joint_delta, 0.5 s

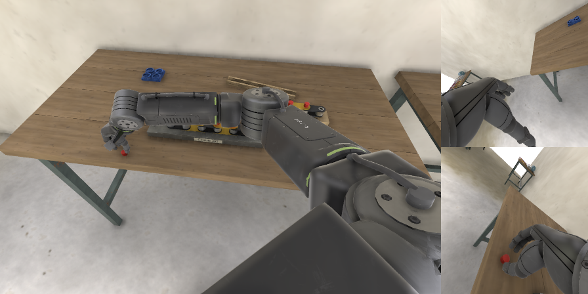R joints 69 22 -79 83 50 -58 34, 602 -5 31, 0 0 -100, 87 50 0, 27, tips 13 19 105, 20 59 105, 6 59 105, -9 33 56, -18 33 50. L joints 149 81 -125 107 90 -77 26, 475 402 302, 0 0 -100, -100 0 0, 81, tips 13 10 103, 18 -89 104, 3 -90 105, -11 -90 102, -24 -88 86. Torso joints 678. Base. Head -33 51. Camera 117 -39 522, 52 -34 -78, -54 -84 0

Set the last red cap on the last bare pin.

R483498496490486518499499t500501500i500500500m500500500r500500500l500500500 B500500500
